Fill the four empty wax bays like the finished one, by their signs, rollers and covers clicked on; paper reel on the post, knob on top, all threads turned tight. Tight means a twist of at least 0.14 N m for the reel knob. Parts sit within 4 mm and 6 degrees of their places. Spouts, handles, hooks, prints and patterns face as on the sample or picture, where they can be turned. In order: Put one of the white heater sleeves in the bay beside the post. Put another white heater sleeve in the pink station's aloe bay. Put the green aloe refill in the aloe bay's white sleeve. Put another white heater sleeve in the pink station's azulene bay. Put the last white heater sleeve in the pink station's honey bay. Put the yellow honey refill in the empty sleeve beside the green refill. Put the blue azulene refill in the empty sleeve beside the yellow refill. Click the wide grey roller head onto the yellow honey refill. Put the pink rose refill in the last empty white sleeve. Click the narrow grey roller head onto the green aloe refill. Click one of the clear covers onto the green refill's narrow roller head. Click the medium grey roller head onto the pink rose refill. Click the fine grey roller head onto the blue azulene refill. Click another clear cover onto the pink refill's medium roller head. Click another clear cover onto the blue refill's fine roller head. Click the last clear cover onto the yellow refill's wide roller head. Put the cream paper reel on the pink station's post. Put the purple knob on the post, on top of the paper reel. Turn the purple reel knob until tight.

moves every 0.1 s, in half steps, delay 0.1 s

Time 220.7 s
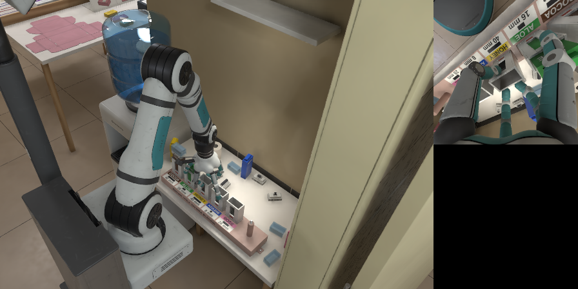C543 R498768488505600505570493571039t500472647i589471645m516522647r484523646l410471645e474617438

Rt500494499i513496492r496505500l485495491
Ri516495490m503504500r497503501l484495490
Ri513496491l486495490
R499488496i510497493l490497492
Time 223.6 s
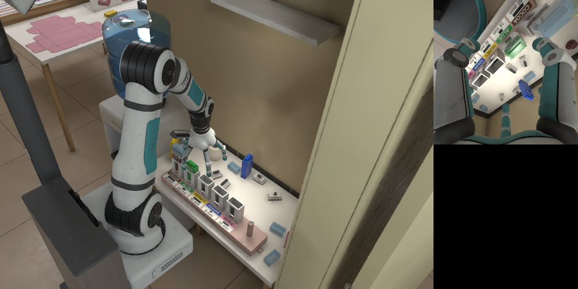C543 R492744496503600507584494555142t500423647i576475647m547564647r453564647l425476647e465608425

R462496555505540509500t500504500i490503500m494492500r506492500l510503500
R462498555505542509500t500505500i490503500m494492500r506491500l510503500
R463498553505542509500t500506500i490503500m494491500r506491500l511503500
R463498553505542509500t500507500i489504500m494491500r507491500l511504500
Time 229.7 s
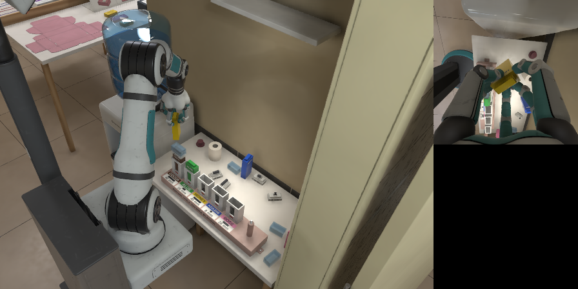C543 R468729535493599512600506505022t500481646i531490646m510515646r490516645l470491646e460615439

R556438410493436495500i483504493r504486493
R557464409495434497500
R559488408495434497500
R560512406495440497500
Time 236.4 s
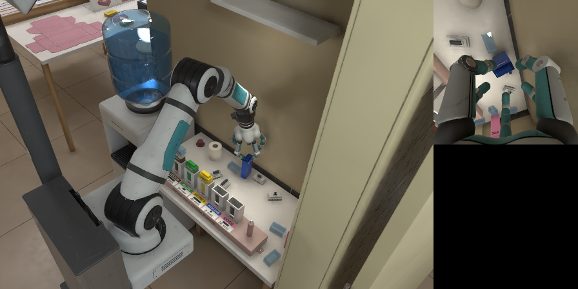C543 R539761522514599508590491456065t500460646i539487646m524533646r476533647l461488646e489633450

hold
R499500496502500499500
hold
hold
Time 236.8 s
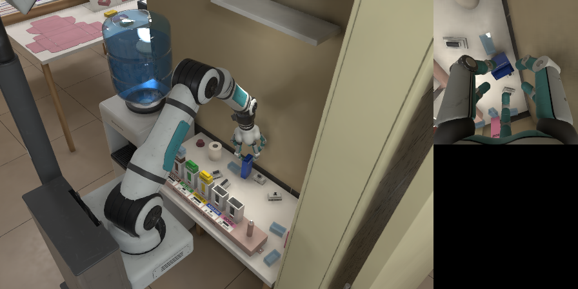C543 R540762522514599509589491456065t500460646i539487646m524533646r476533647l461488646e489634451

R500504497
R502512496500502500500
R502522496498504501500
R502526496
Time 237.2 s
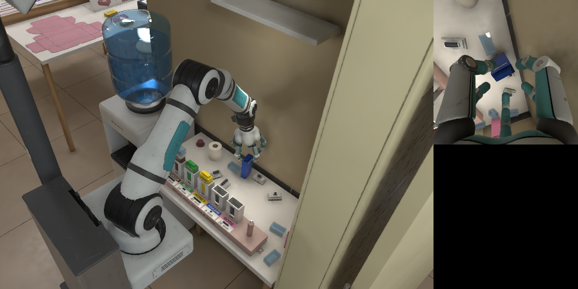C543 R540764522514599508589491455065t500460646i539487646m524533646r476533647l461488646e490635452

R500528497
R500528497
R500524497
R500518497t500501500i499500500m499500500r501498500l501500500
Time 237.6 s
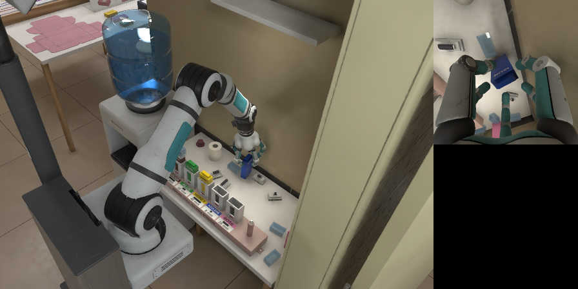C543 R540771522514599508589491455065t500460646i539487646m524533646r476533647l461488646e491638454

R500510497t500505500i496501500m497497500r503496500l504501500
R500504497
Rt500505500i496501500m498497500r503496500l504501500
Rt500505500i496501500m498497500r503496500l504501500
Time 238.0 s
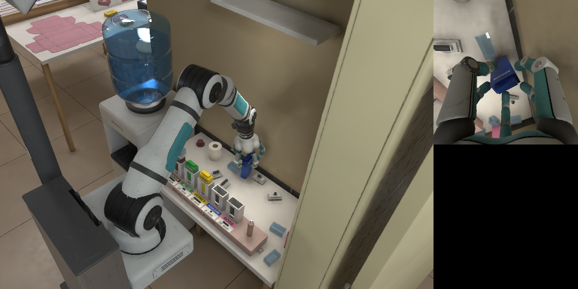C543 R540773522514599508589491455058t500464646i536488646m522530646r478530647l464488646e492640455

Rt500505500i496501500m498497500r503496500l504501500
Rt500505500i496502500m498497500r503496500l504501500
Rt500505500i496502500m498497500r503496500l504502500
Rt500504500i501500500m498497500r503496500l499500500
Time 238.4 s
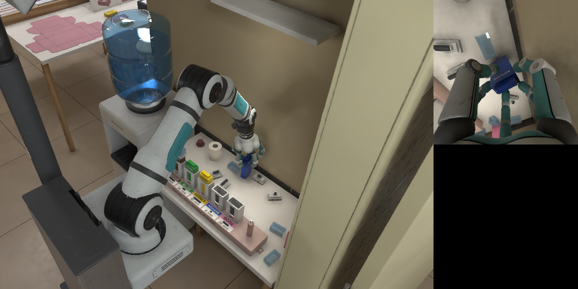C543 R540773522514599508589491455046t500471646i533490647m520527646r482525647l468490647e492640455

Rt500504500i501499500m498497500r503496500l499500500
Rt500504500m498497500r503496500
Rt500504500m498497500r503496500
Rt500504500m498497500r503496500
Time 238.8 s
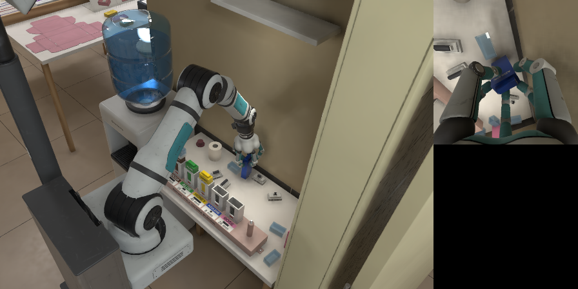C543 R540773522514599508589491455037t500476646i534489647m517524646r485520647l467490647e492640455

Rt500504500m498497500r503496500
Rt500504500m498497500r503496500
Rt500504500m498497500r503495500
Rt500505500m498497500r504495499
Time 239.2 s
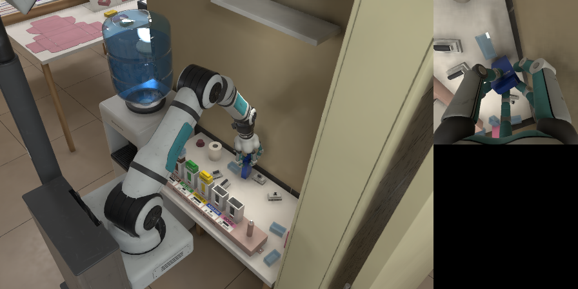C543 R540773522514599508589491455028t500480647i534489647m515520646r488516647l467490647e492640455

Rt500499500m497497500r500499499
R500500497m497496500r500500499
Rt500505498i495502499m498497499r504494497l504501499
Rt500511496i489504496m496493496r508488494l511503496
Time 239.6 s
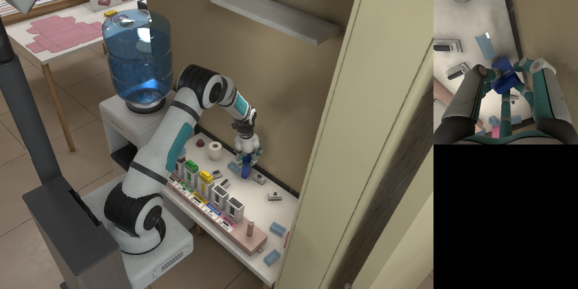C543 R540774522514599508589491455026t500479647i534489647m513518647r489516647l468490647e492640455

R498496494t500515493i482506493m493488492r511484490l517505493
R491486486500492500500t500515492i482505492m492487491r511482489l517505493
R485472476498482501500
R476446455497466503500m493488493r509483490
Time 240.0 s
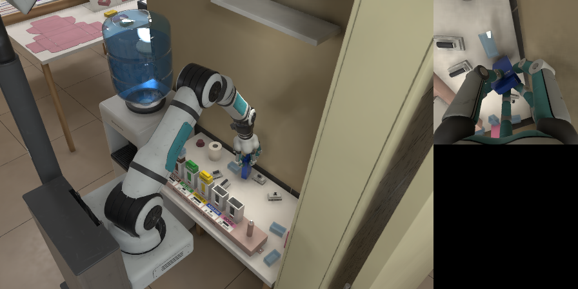C543 R539772521514599508591491459022t500481647i532490646m511517645r491515647l470491646e492639454

R464424434494452502500l515503493
R454410422494442502500
R450406417494436502500m495489493r508482489
R450406414494434502500
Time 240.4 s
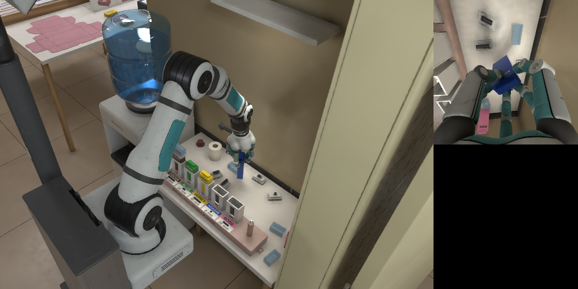C543 R530756506509599509600491496021t500481647i532490646m511517645r491515647l470491646e485624442

R450412414495434504500
R450430414495434504500
R451450416495434504500
R454472422495438504500i483504493m496489494r507482489l516502493
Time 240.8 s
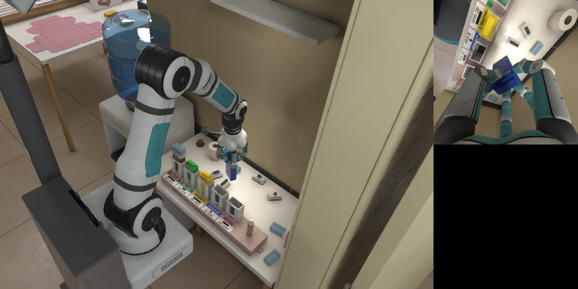C543 R517738486502600509586493550021t500481647i532490646m511517645r491515647l471491646e471607419

R460490429497446503500
R472504450500462503500
R484512471500478503500
R494512487498490501500m496489495r506482490l516503493
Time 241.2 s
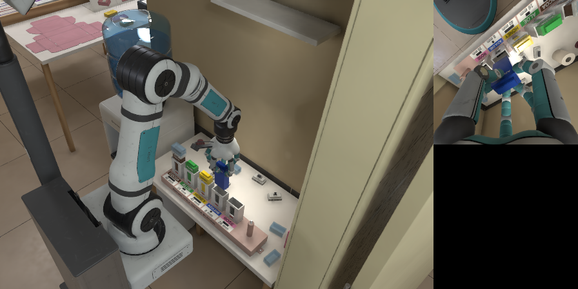C543 R511738475498600509568495573021t500481647i532490646m511516645r491515646l471491646e467605412

R499508493
R500504497
hold
hold
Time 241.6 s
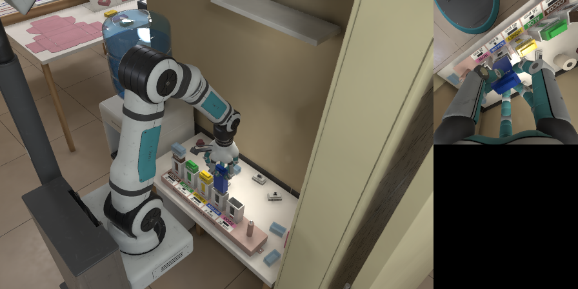C543 R510740475498600508566496575021t500481647i532490646m511516645r491515647l471491646e468605413

hold
R502500496503500503500t500515492m497489495r505482490
R505504496507498505500
R505512496
R502516496503500503500
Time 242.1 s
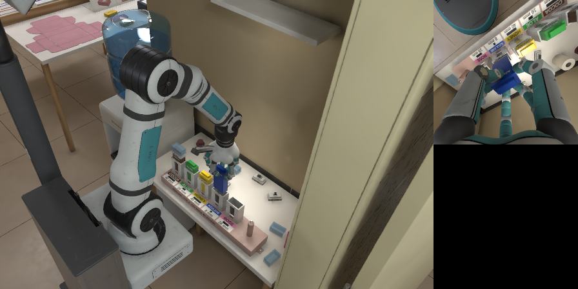C543 R511741475496599510566495575021t500481647i532490646m511516645r491514647l471491646e469605413

R500518497
R500516497i482503493m498489495l517503493
R500510497
hold
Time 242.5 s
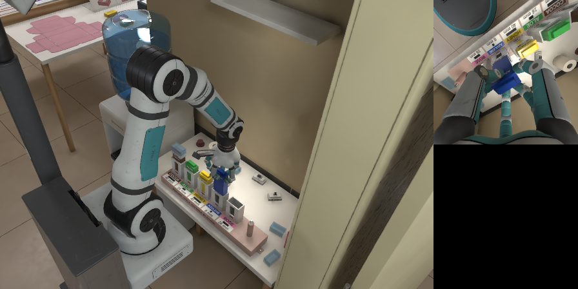C543 R511745475495599511566495575021t500481647i532490646m511516645r491514647l471491646e471606415

hold
Rm498490496r504482491l517503492
hold
R500508497
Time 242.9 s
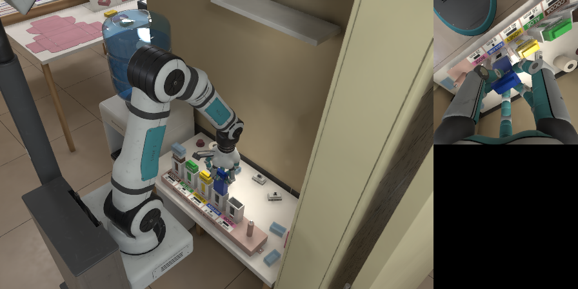C543 R511745475495599511566495575022t500481647i532489646m512516645r491514647l471491646e472607416

R500518497
R500532497
R497542497
R497548497
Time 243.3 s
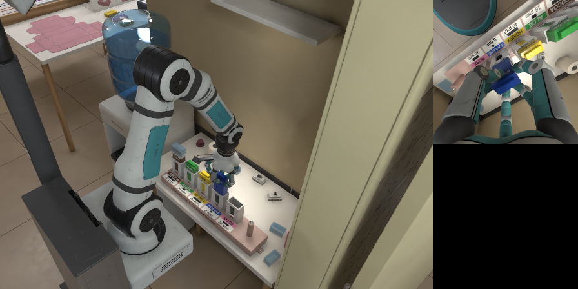C543 R511751475495599511566495575022t500481647i532489646m512516645r490514647l471491646e474608419

R500546497m499490496r503482491l518503492
R502538496
R500528497
R500518497
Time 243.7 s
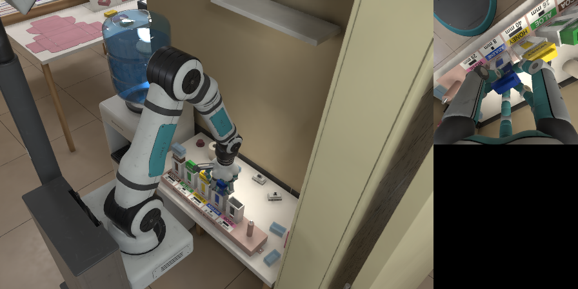C543 R511762475495599511566496575022t500481647i532489646m512516645r490514647l471491646e480613426

R500512497t500512494i486503495m499493497r502486494l514502494
R500506497t500504498i495501498m500497499r501495498l505501498
R499504496t500499500i501500500m501500500r500501500l499500500
Rm501501500
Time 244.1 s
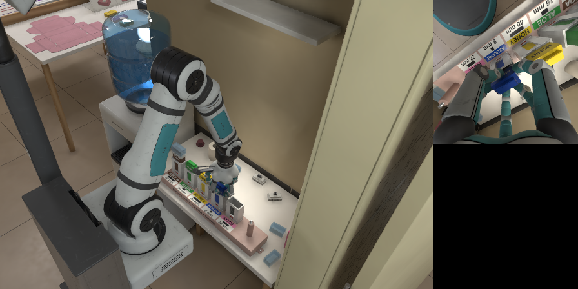C543 R511764475495599511566495575023t500480647i532489646m512516645r490515647l470491646e481614428

R499502498r499501500
Rt500499500i500499500m501501500l499499500
Rt500497500i502499500m502502500r497502500l497499500
Rt500491499i507497500m505507500r493507499l492497500
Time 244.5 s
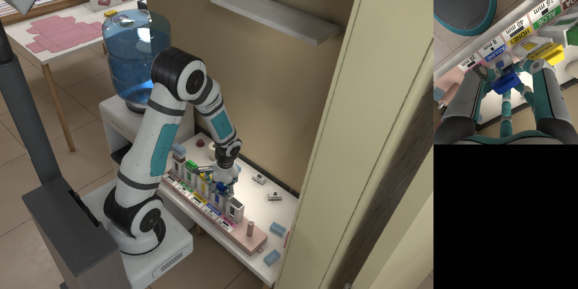C543 R511764475495599511566495575027t500478647i534489646m513518646r490517647l469490645e482614428

Rt500486499i510497500m507509501r490512500l487496501
Rt500487499i511497500m508510501r490512500l482494501
Rt500492500i506498500l482494502
hold
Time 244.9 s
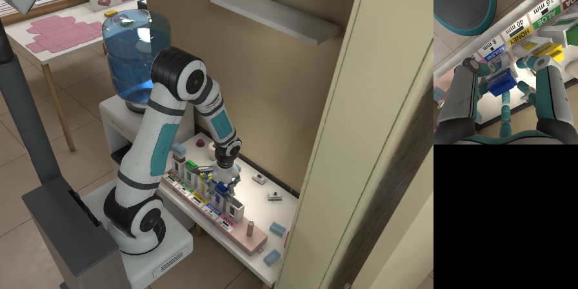C543 R511764475495599511566495575053t500464646i544486647m520527646r480527647l457487646e482614428

Rl496498501
R501498494t500496500i504499500m503504500r497504500l493497501
R501486494t500494500i506499500m504505500r497505500l490496501
R500468497501502502500m503505500l489496501
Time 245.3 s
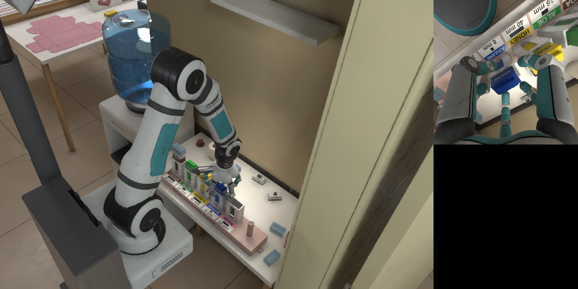C543 R511763475495599511566495575061t500461647i546485647m523531647r477531647l454485646e481614428

R501448507500514500500l494498501
R502440519497530503500r499501500l502501500
R505456535495550504500l506502500
R507476546493568504500i499500500l507503500
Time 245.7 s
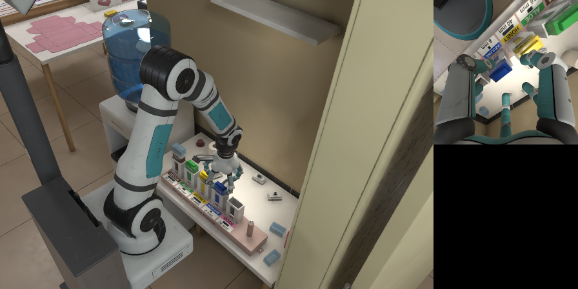C543 R512753478495599510578497563070t500457647i550484646m525535647r475534647l447483647e477610423

R508490551490576503500i498500500l506502500
R508496553493578504500i497501500
R508504553494578502500i497501500l503501500
R508512551493580501500i497501500l503501500
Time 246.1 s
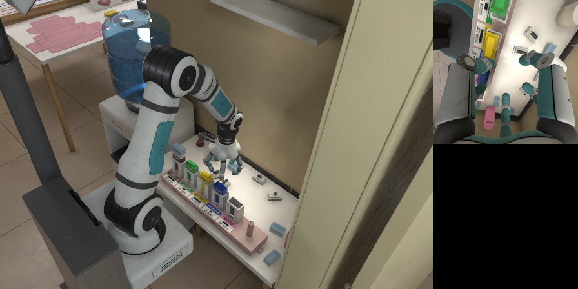C543 R513751490497600506599502511070t500457647i548484647m525535647r475535647l453485647e477612428

R508524551494582499500i497501500l503501500
R508554551494580499500i497501500l503501500
R507582546496572498500i497501500l503501500
R505592532499550498500i497501500l503501500
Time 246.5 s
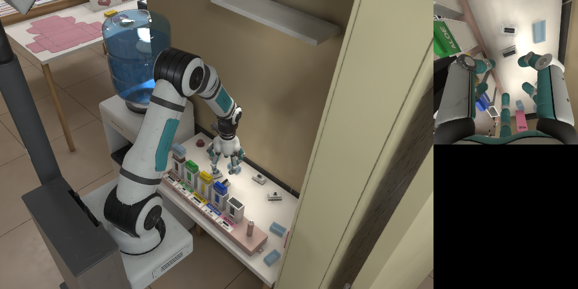C543 R515761501499600501588501452070t500457647i545485647m525535647r475535647l457486647e481620440

R501588514499526498500i497501500
R500572503502510499500i497501500
R499552498
R499530496
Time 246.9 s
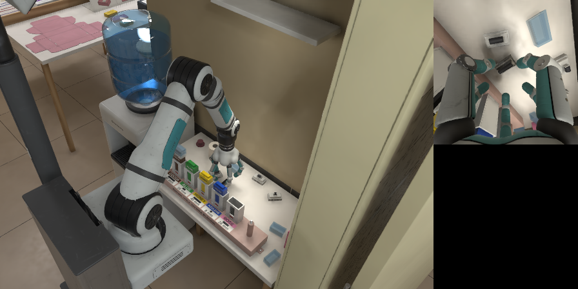C543 R516779505500600500577500437070t500457647i542486647m525535647r475535647l459487647e486633452

R499512496500500500500
hold
hold
R500498497
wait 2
R502506499
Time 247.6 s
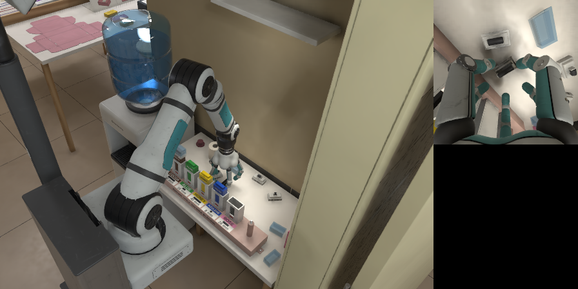C543 R516782505500600500577500437070t500457647i541487647m525535647r475535647l459487647e487635454

R502514499
R500524497
R500532497
R500534497
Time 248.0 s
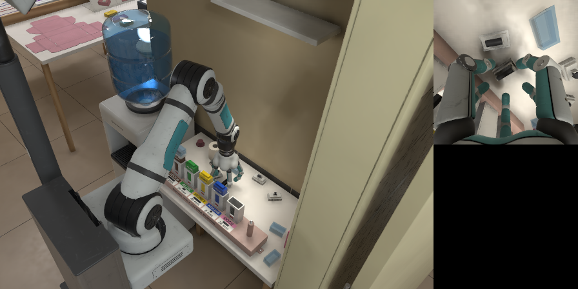C543 R516785505500600500577500437070t500457647i541487647m525535647r475535647l459487647e488638455

R500534497
R500528497
R499520498t500502500i498501500m499498500r501498500l502501500
R499514498t500505500i495502500m497496500r503496500l505502500
